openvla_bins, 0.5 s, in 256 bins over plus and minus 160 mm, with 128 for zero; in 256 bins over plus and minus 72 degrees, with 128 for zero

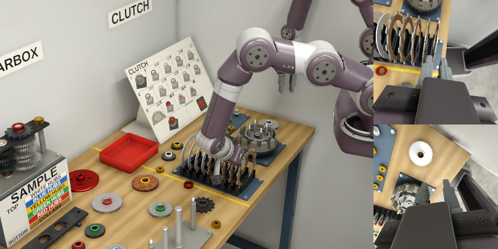R 368 -131 1923, 0 87 50, 99 -7 11, 30. L 152 109 1566, 40 31 86, 84 25 -48, 16. Base. Camera 1019, 0 -87 -50

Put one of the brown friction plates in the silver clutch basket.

128 128 128 128 128 128 81 132 132 139 128 127 130 43 128 128 128
